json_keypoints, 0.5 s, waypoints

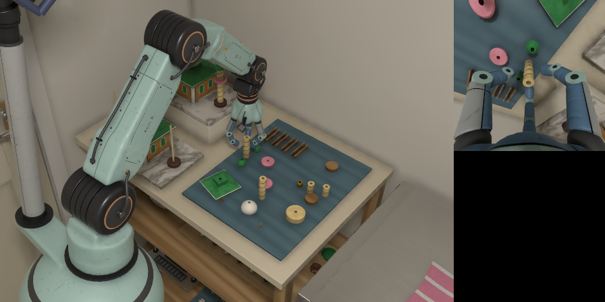R 507 69 75, -1 0 -100, -8 100 0, 41, tips 0 -28 147, 26 15 146, -24 15 147. Base. Camera -419 -787 1180, 52 53 -67, 71 -70 0
{"arm": {"points": [507.4, 69.5, 195.1, 509.2, 38.5, 75.2, 504.4, 99.6, 75.0], "thumb": [0.0, -28.1, 146.6], "index": [25.6, 14.7, 146.4], "middle": [-24.4, 14.5, 146.7]}, "base": [0.0, 0.0, 0.000]}

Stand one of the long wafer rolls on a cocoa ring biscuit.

{"arm": {"points": [507.0, 68.7, 188.9, 508.4, 47.3, 68.8, 505.5, 90.6, 68.9], "thumb": [0.0, -18.2, 146.6], "index": [18.1, 10.9, 146.4], "middle": [-15.7, 8.9, 146.8]}, "base": [-0.3, 0.2, 0.000]}
